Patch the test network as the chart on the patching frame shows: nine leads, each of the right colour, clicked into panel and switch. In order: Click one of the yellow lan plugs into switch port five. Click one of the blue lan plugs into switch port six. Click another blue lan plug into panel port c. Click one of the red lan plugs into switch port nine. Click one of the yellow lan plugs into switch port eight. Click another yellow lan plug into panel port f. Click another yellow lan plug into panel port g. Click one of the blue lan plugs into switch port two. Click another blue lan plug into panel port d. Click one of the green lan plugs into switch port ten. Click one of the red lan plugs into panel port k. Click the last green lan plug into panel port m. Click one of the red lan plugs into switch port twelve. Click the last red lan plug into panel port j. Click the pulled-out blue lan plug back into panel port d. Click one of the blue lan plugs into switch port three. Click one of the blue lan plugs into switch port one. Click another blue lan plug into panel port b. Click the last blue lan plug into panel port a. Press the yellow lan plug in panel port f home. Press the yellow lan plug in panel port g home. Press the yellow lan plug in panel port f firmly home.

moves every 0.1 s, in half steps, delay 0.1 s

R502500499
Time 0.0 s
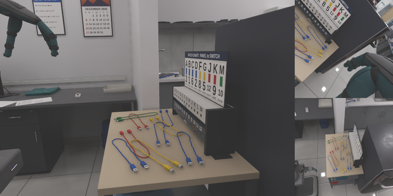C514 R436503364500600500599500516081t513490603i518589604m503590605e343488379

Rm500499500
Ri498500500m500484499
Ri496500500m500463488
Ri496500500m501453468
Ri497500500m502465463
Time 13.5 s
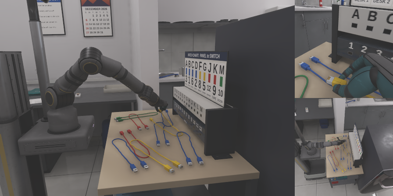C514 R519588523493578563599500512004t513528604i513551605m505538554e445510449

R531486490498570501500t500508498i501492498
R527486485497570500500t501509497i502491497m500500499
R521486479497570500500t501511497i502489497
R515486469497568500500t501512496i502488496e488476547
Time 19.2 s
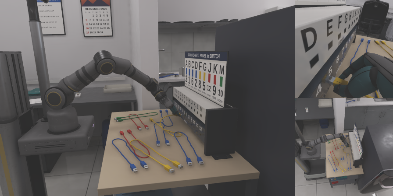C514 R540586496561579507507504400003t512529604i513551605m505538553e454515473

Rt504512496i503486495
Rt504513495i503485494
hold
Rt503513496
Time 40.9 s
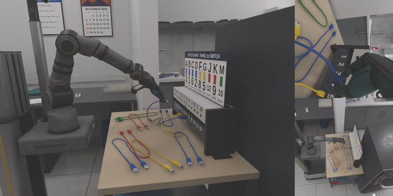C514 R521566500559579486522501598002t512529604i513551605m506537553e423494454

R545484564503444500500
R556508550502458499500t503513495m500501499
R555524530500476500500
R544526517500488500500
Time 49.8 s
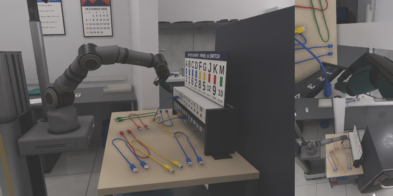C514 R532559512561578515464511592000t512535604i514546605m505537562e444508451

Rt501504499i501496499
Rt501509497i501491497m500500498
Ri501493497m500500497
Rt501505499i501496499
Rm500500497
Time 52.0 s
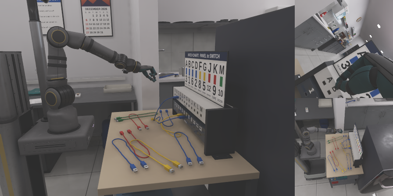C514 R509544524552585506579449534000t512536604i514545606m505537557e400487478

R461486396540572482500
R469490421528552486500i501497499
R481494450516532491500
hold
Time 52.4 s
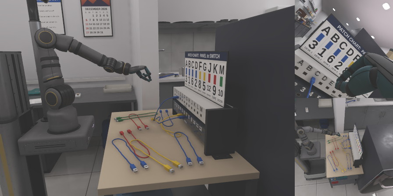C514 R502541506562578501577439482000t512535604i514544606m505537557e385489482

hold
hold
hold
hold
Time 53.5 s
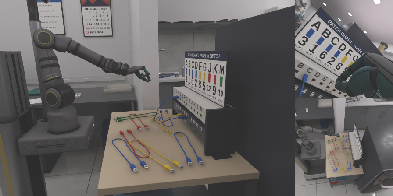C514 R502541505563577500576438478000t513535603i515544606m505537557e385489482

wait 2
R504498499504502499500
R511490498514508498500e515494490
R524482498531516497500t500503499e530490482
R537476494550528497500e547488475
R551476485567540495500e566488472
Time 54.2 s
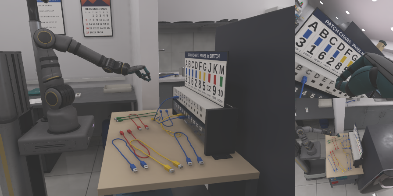C514 R504539505564576504573440469000t512535604i515544606m505537557e388488480

R561484476581554496500e585490469
R569500464594570498500
R570526453598584503500
R565560447597598509500e633514489
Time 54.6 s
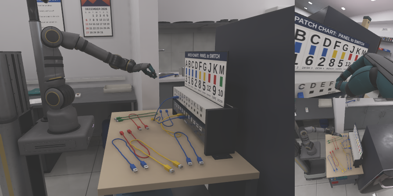C514 R512536502568571516560457433000t512535604i515544606m505537557e398487477

R552594447591610514500e643528501
R532624454579620519500e646544519
R507646465564626522500e645560536
R480656480546628526500e635574553
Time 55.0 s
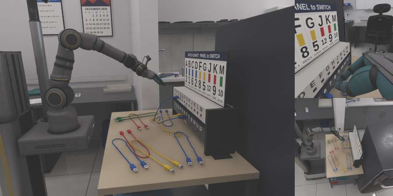C514 R521548494573568512511505401000t512535604i515544606m505537557e420490476

R456656495528626526500e623588566
R438646511511618528500e606598575
R424630526498606525500e586602579
R419608535486594523500e567602577
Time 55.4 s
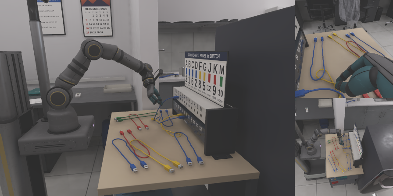C514 R516573491560577480445522420000t512535604i515544606m505537557e440502484

R420588539480580520500e550596573
R429570540477564517500e535588565
R439554537478550514500e523576554
R452538530481536509500e514560541
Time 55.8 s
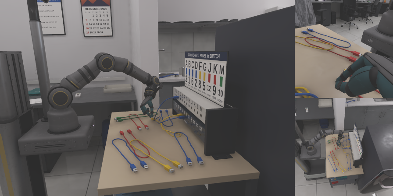C514 R503588496534580450412508453000t512535604i515544606m505537557e449517496

R466524522487524506500e508540528
R481514511493514504500
hold
R497502500
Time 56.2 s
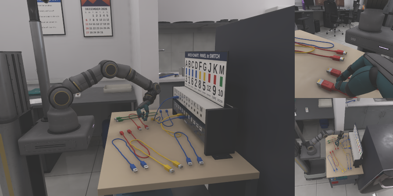C514 R496594500521576438405500469000t512535604i515544606m505537557e451526502

hold
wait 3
R499498498
hold
hold
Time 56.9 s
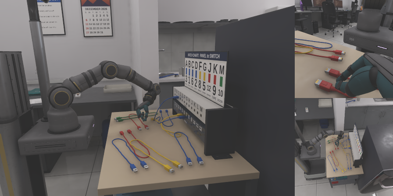C514 R495594500520576438405500469000t512535604i515544606m505537557e451526502

hold
R501502492500498500500
R504504483t500500499i500500499
R508508475500496500500t500492501i499508501m500500502
R509510468t500485501i499514501m500500504
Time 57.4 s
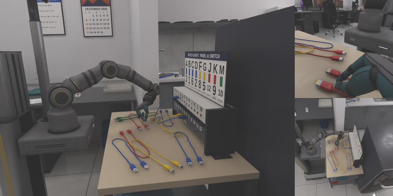C514 R496594498521576438405500468000t512533603i515546606m505537558e451525501

R510514465500496500500t500486500i498514500m500500505
R508518467500496500500t500491500i499508500m500500503
R506520474
R506522482t500499500i499501500
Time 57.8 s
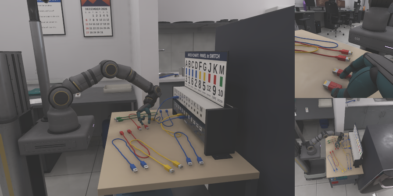C514 R497597493522576438406500466015t512520604i513559606m505537562e452525499

R504520489
R503518495t500501500
hold
hold
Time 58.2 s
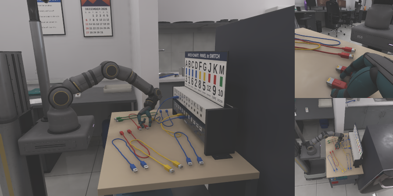C514 R497600492522576438406500466015t512520604i512559606m505537562e453526499

hold
R500502497t500501501i500496500
Rt500503501i500494500
R500504497t500504500i500493500
Rt500506500i501492500
Rt500506499i501492499
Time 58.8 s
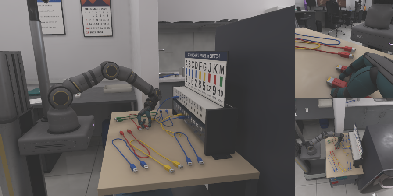C514 R497600492522576438406500466011t513522605i513555606m505537562e453526499

Rt500505500i501491499
R502504499t500505500i501491499
Rt500504499i501494498
Rt500508497i501490496m500500498
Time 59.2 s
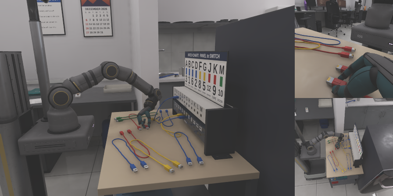C514 R497600492522575438406500466005t513526605i513550607m505537562e453526499

Rt500511496i502486494m500500497
Ri502488495
R503494497t500515495i502486493m500500497
R503476497t500515495i502485493
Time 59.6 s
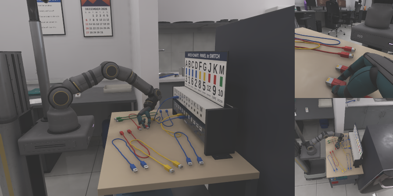C514 R497600492522575438406500466004t514526605i514548606m505537560e453526499

R500446497t501516495m500500497
R496410498502498499500t501511497i502489496
R499394490502490499500t500506498i501493498m500500497
R510396475500474500500t501507498
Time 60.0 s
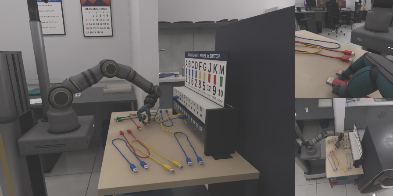C514 R497594492523576439406500466004t513526604i513548606m505537557e451522498

R526420457501458502500m500500498
R541450444501444502500t501508498i501491497m500501499
R551476437501436502500i502492497m500501499
R557492435501432502500
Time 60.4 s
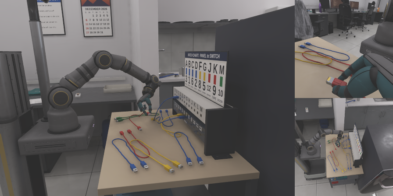C514 R501580487533576445414501449004t513526604i513549606m505537554e446511494

R559498433500430500500t501510497i502490497m500500499
R559500433500428500500t501512496i501489496
R560502432500428500500t501513496i501487495
R560502432501428502500t502514496i502486495
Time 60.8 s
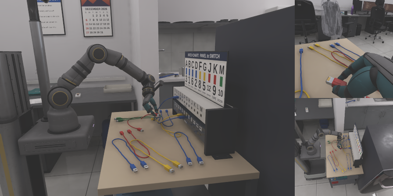C514 R510579477551577461438501421004t513526604i514549606m505538553e441504489

R562502431501430502500t502515495i503484494
R562502431501430502500
R564504434501430502500e481480466
R570510437500430503500m500500499
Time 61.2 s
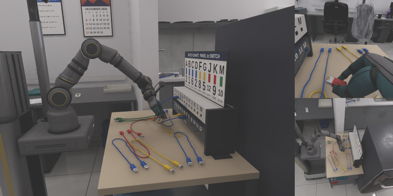C514 R520580468561577483472501404004t513527604i514548606m505538553e437499483

R575520446500438503500
R575530459500454500500
R568536475500470500500
R555534490
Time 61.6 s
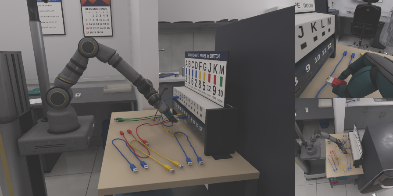C514 R533583459562578505508500400004t513527604i514548606m505538552e439500478

R539526496
R523516499
Rt501510497i501489496
Rt501507498i500493497
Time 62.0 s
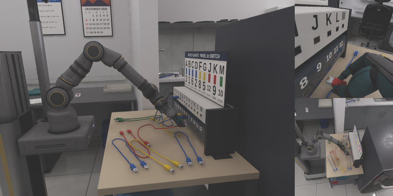C514 R539587459561579508512500401004t513527604i514548606m505538552e443503478

Rm500500501
hold
Ri501492498
hold
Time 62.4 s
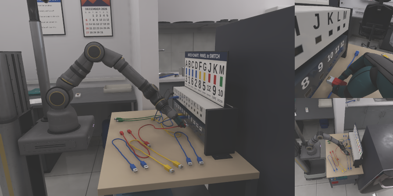C514 R539587459562578508512500401004t513526604i513549606m506538553e443504478

hold
hold
hold
hold
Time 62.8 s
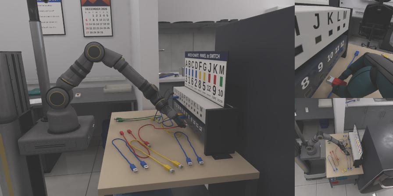C514 R539587459562578508512500401004t513527604i513549606m506538553e443504478

hold
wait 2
R504498499500498503500
R510496499498496504500
R514496498498494504500
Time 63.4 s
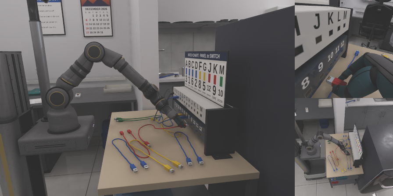C514 R540587459561579508513500401004t514527604i513549606m506538553e443504478

R516496500498494504500
R514496501
R513498502500496503500
R513498500
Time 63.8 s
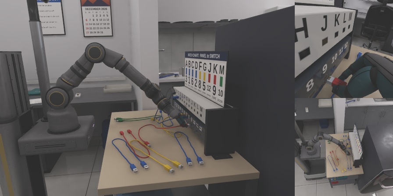C514 R542587459559580509515500401004t514527604i513549606m506538553e444505477

R513500500
R510500499503504500500
R507500502504506499500
R507500502506508500500
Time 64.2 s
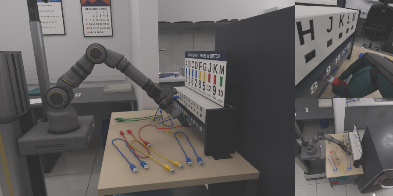C514 R543587459559580509515500401004t513527604i513549606m506538553e445506476

R508500503506508500500
R510500502507508502500t500508498i502490497
R511500504506508500500t501510497i502489496
R511500504t501511497i502487495
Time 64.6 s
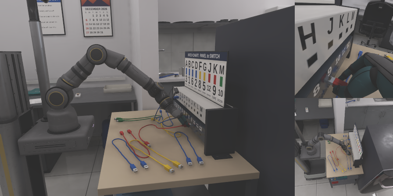C514 R544587459559580509511503401004t512527604i513549606m506538553e446506476

R511500504503504500500t502513496i502486494
Rt503514495i503485494
Rt504515495i503484494m500500499
hold
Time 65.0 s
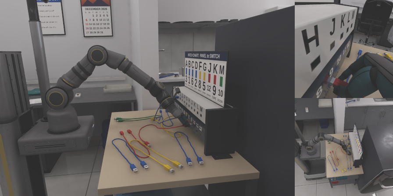C514 R545587459559580509508505400004t511527604i514549606m506538553e447507476

hold
Rt504519493i503479491
R505500503503502500500t506530485i506468481m500500501
R505500503506504500500t507536479i508463475
R510500505508508501500t507536479
R510502505508508501500t508536479
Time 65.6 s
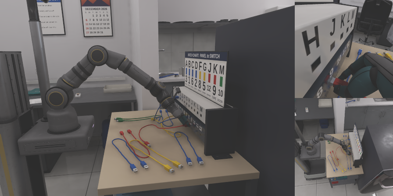C514 R545587459559580509507506400002t511528603i513548606m506538553e447507476

R512502505507508502500i509463474m500500499
R514502507506508500500
R518502508506508500500
R518502508507508499500
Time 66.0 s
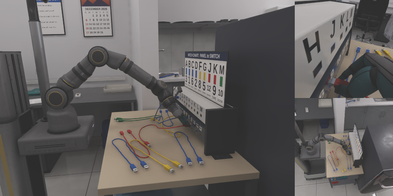C514 R546587459559581509502510400002t510529603i513549606m506538553e448508475

R521502509508506501500
R522502510508506501500
R522504510508506501500
R522504513507506499500t514534480i509462475
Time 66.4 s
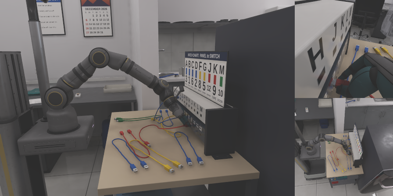C514 R547586459559581509497513401001t507530603i513549606m506538552e450510474

R515504511506504500500
Rt510534481i509462474
hold
R513504510502498499500
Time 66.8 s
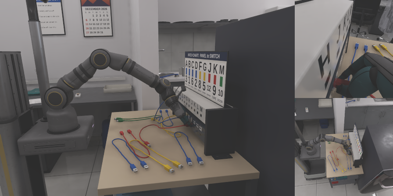C514 R548586460558581509493516401000t506531602i513550606m506538552e451511474

hold
hold
R507506508t508524489i506470484
R502506506t503507498i502490497
Rt500499500i500501500
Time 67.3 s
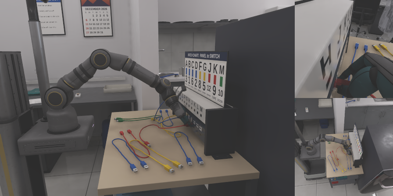C514 R548586460559580509493516402000t506531602i513550606m506538552e451511474

R502504506t500498500
R490492501t500498500i500500499
R471478491500502500500t500497500i500500499
R443468462497514500500t501493501i499504499m500500502
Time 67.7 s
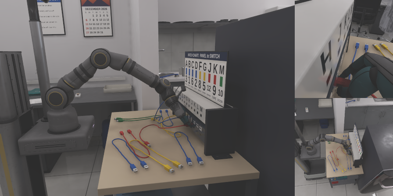C514 R547586460559580509494516402004t506529602i513554606m506538552e450510474

R422468430495528497500t504493502i500505499m500499504
R417484395490548498500t505495502i500504500m500499507
R424502372487562498500t505497501i500501500m500500504
R434518356485572497500i500499500m500500505
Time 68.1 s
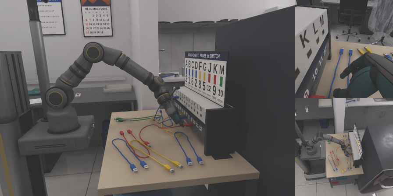C514 R536582449561579498478513403013t510522604i513559606m506537558e444504473

R440526351483576499500m500499503
R446528354484576500500
R451530363486572502500m500500502
R459536382487560503500e547560481
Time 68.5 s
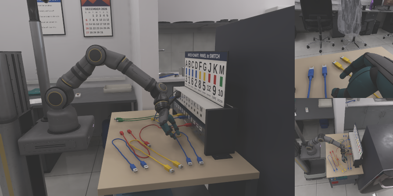C514 R526586426554578468442506419013t512522604i513558606m506536561e447507471

R467542407490548503500
R479544439491530502500
R487540466
R495528485
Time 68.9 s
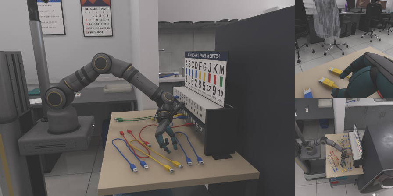C514 R521592411542576451424501436013t512522604i513558606m506536562e454516468

hold
R499506498500502500500
hold
R500500500
